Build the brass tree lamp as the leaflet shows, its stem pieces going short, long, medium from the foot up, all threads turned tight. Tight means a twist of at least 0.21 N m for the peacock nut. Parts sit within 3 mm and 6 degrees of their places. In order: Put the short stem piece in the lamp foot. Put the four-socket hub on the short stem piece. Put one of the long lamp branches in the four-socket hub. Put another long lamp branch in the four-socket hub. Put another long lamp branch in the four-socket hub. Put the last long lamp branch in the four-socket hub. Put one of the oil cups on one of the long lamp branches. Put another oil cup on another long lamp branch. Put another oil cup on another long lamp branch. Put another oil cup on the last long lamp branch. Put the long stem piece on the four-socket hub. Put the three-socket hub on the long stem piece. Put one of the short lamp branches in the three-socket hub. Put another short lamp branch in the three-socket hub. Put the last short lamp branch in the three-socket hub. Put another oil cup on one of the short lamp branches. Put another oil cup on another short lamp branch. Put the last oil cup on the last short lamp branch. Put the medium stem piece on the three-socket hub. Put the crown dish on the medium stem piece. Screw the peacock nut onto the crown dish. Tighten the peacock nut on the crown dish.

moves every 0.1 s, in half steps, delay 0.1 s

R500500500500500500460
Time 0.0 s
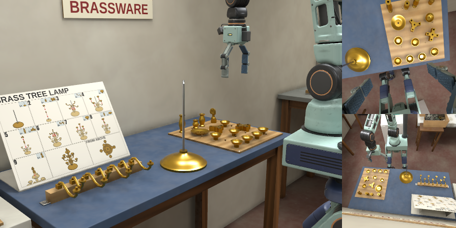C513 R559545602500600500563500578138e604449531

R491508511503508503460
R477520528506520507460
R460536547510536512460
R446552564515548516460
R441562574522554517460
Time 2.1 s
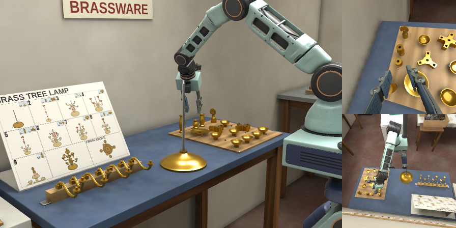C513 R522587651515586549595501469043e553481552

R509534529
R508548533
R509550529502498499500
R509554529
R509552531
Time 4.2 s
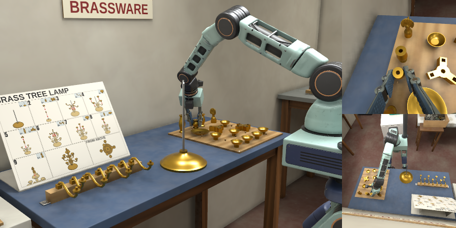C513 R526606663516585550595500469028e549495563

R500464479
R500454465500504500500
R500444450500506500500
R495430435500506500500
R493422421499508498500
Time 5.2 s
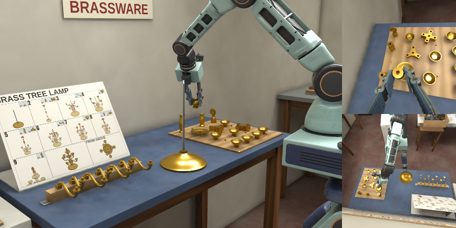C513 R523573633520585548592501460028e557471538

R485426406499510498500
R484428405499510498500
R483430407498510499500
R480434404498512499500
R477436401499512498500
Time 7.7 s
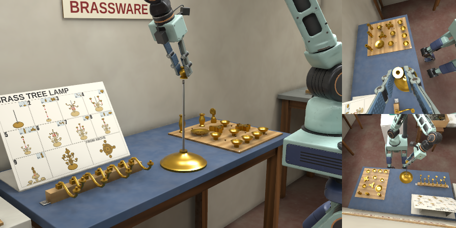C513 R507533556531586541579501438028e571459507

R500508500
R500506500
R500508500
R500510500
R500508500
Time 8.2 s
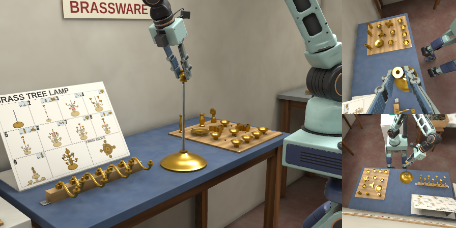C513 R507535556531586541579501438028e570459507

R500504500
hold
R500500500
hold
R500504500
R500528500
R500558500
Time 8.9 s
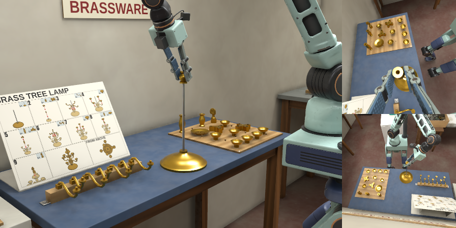C513 R507537556531586541579501438028e570459507

R500580500
R500594500
R500598500
R499598498
R499596498500500500500
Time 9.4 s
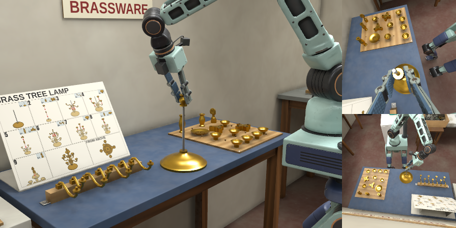C513 R507559556532585541578501438027e564463506

R500598500499500498500
R498596501
R499594498
R499580498
R500562500500500500500
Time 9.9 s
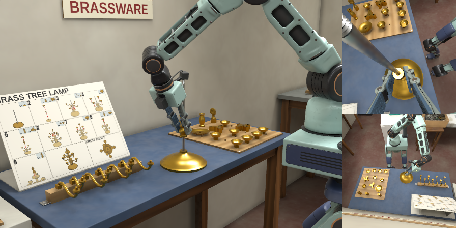C513 R507585556533585541578500438027e552473503

R500542500
R499524498
R499508498
R500502500500500500500
hold
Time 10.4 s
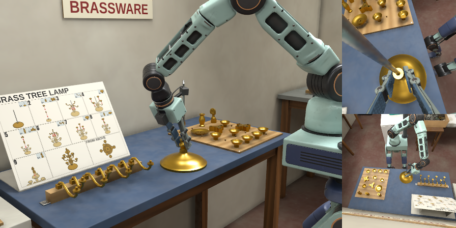C513 R507595556533585541578500438027e547478503

hold
R500500500
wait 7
R500500500500500500516
hold
hold
hold
R499498498
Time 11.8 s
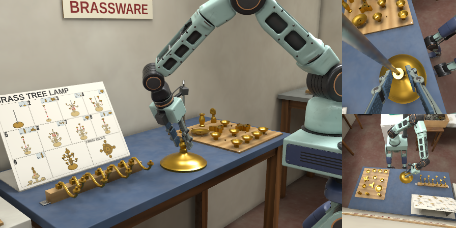C513 R507595556533585541578500438043e547478503

R496488493
R490478488
R487470485
R483462484
R469446486498504501500
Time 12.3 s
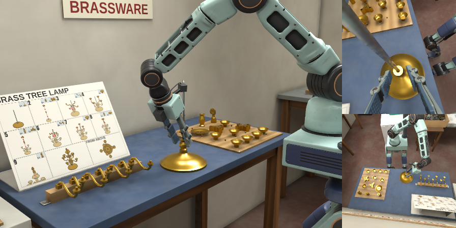C513 R505591554533585541578500438043e549477502

R457434496498506501500
R450432521499508502500
R455440547499508502500
R472454573498508501500
R495470589498508501500
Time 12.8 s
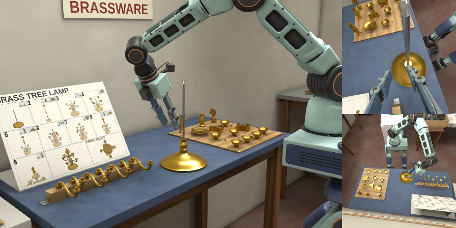C513 R494574559534586538575500433043e547477508

R518486603499508502500
R538498606499508502500
R552508605499510502500
R559514599497510505500
R566520595497508505500
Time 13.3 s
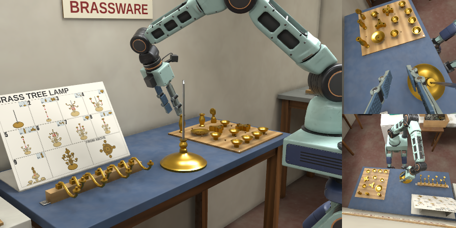C513 R501572583536587533569500428043e547477519

R569522590499508502500
R572524587499510502500
R576526586499510502500
R577528584499510502500
R578530581499510502500
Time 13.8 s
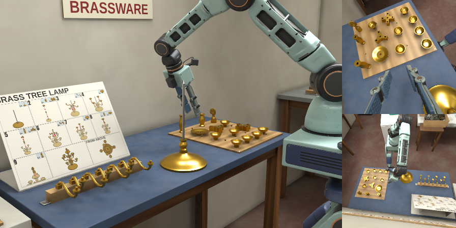C513 R520578608536589528562500422043e551475532

R580532580499510504500
R580532579499510504500
R580534574499510502500
R580536574499510502500
R584536573499510504500
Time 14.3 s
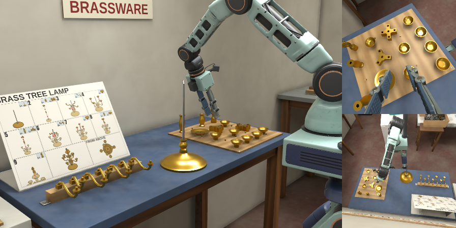C513 R544588631536591522554499416043e554478549

R584536571499510504500
R580538566499510504500
R572536560499508502500
R557528546501506502500
R536518529501504502500
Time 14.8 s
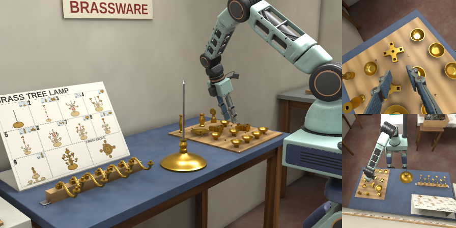C513 R564597647535592517546499411043e559483563

R516508512
hold
R500500500
hold
R501504502500500500487
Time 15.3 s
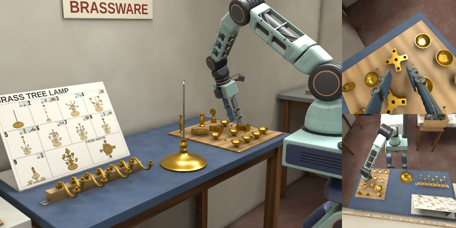C513 R569600651534593517545500411043e560485567

R506518505
R509532508500502500500
R511536507
R508528506
R505516503
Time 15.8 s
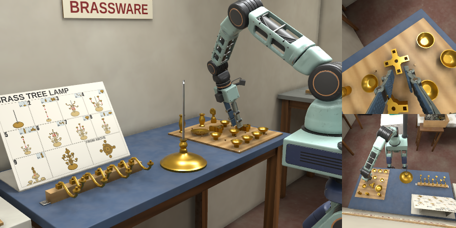C513 R571606652534592516544500410030e560489570

hold
hold
hold
R500500500500500500477
hold
hold
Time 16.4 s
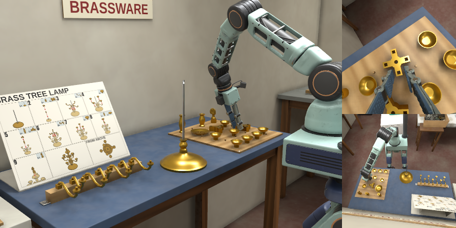C513 R572607652534593517544500410027e560489570

hold
hold
hold
R500498500
R500490500
R497478497
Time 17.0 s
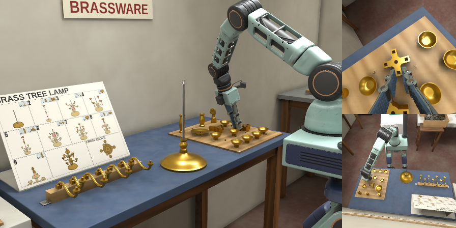C513 R571607652534593516544500410016e560489570

R489464484
R476456468500502500500e501468468
R459442447499504498500e498460451
R449434434499504498500
R444430425501504498500
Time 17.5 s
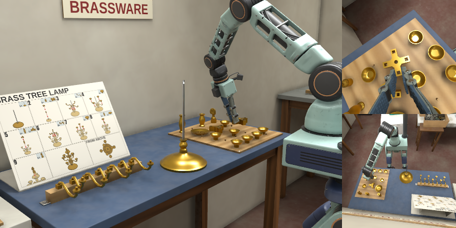C513 R565596644534593516542500409016e560482563

R441430422500504500500
R441428420500506500500
R441428420499506498500
R440428418499504498500
R441428420499504498500
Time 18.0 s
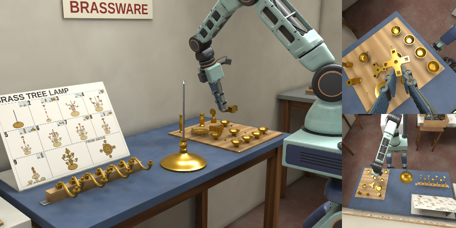C513 R549577623535592515539501408016e561470545

R441426420500506500500
R441428420
R441430420498504501500
R441430420498504499500
R441430420499504498500
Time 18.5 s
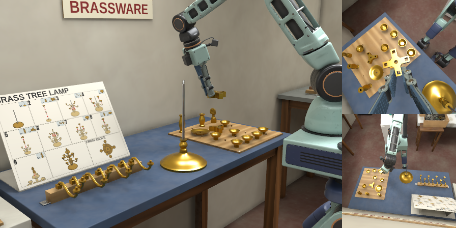C513 R532558601535593514534501406016e564464531

R440430418500504500500
R441432415500504500500
R442438417499504498500
R441444413499504498500
R440450409500504500500
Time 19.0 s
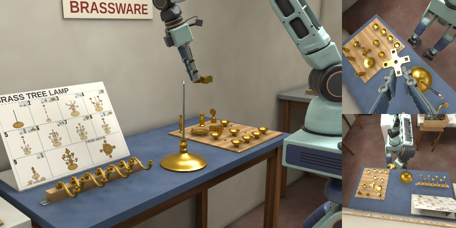C513 R516540579536592513531501405016e565462522

R442462409500504500500
R445474412
R457488432498502501500
R472494454498502501500
R488498481
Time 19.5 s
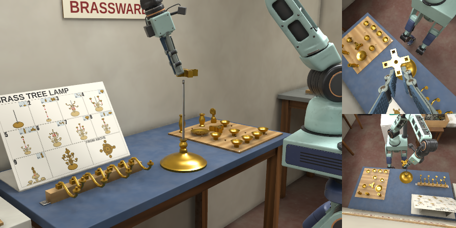C513 R502532557536593511528501404016e560466516

hold
hold
hold
R500498500501500498500
hold
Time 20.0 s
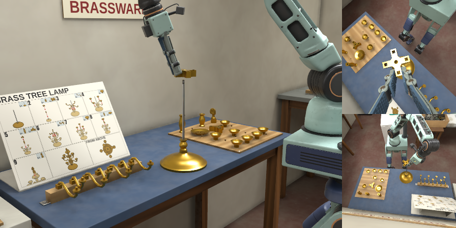C513 R501532556536593511528500404016e559466516

R499500498
R496502495
R496504493
R494504493
R496504495
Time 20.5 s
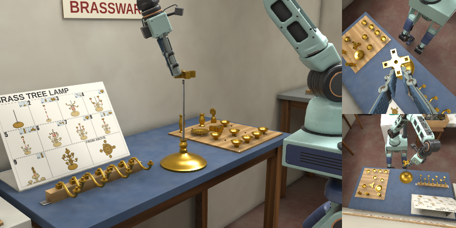C513 R500533555536592511528501404016e558467515

R497506497
R499508498
R499506498
R502504499
R502506499
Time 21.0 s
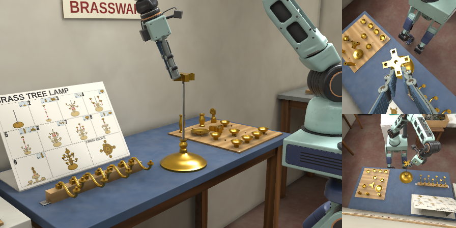C513 R499536554536592511528500404016e557468515

R500508500
R500508500
R500504500
hold
R502498499
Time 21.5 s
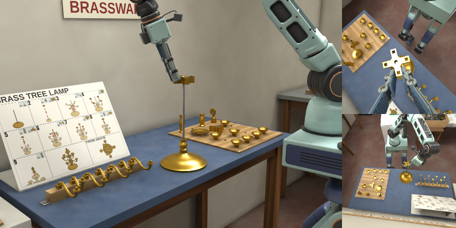C513 R500538554536593511528500404016e557468515

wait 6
R502504501
R502530501
R502560501
R502586501
R502598499
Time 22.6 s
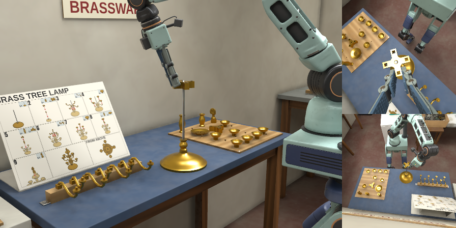C513 R500544554536593511528500404016e556468514

R500600500
R500600500
R500600500
R500594500
R500580500
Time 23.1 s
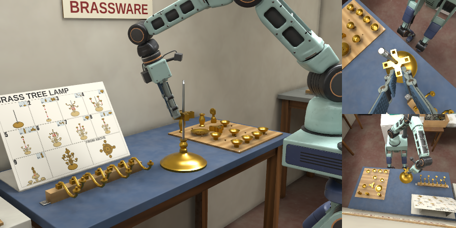C513 R500571555537592511528500404016e550474513

R500560500
R500538500
R500520500
R500508500
hold
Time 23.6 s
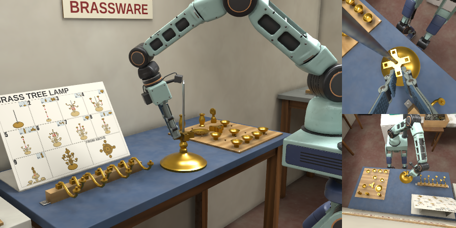C513 R500586555536592511528500404016e545479513

hold
R500500500500500500514
hold
hold
hold
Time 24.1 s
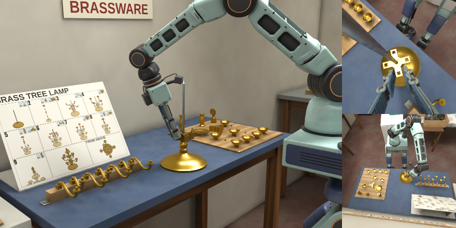C513 R500587555536593511528500404028e545479513

R500496500
R496486499
R491474497
R486466496
R486466494500498500500
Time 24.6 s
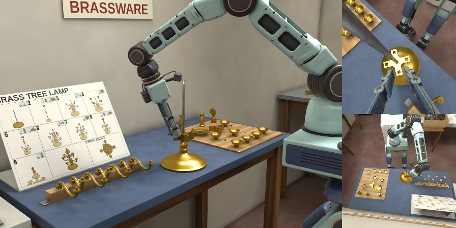C513 R499584554536592511528500404030e546479513

R486474494500486500500
R485482492500474500500
R480486489500464500500
R477488486500458500500
R471490481500448500500
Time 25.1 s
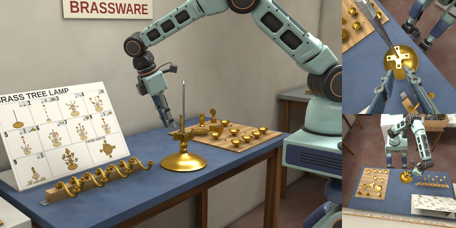C513 R494577552534593517544500410030e547477511

R466492477500440500500
R462496476498436501500
R459502475498432501500
R462508476500434500500
R462512476499436502500
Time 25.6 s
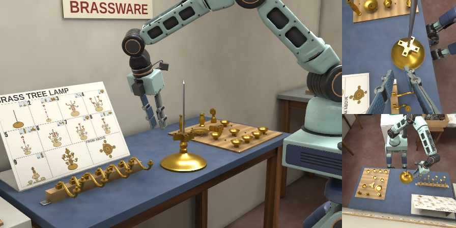C513 R485576547520593531585499448030e550474507

R462518478499434502500
R465522481498432501500
R469530480498434501500
R470534484498434501500
R473534485498434501500
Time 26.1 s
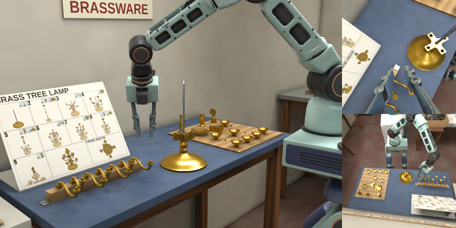C513 R475581541498593536600499507030e553472507

R475536487500434500500
R478536488500438500500
R480536489498442499500
R485526492498454499500
R490518495498470501500
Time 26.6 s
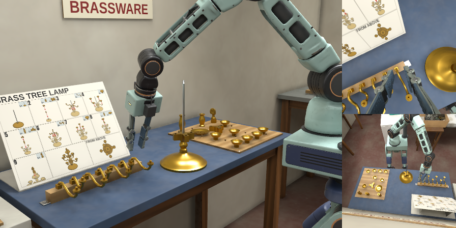C513 R468591537480594528579499561030e553471512

R494508495501486502500
R499502498500496500500
hold
hold
R495520506500500500497
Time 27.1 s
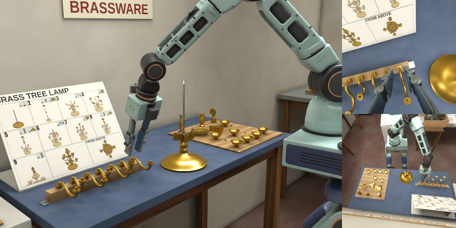C513 R467593537476594524570499572030e553471515

R489538512
R488542514
R491532511
R495518506
hold
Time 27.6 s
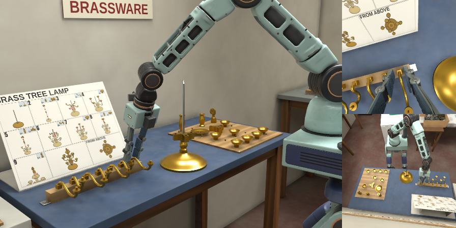C513 R465601539476594524570499572027e548476516

hold
hold
R500500500500500500473
hold
hold
hold
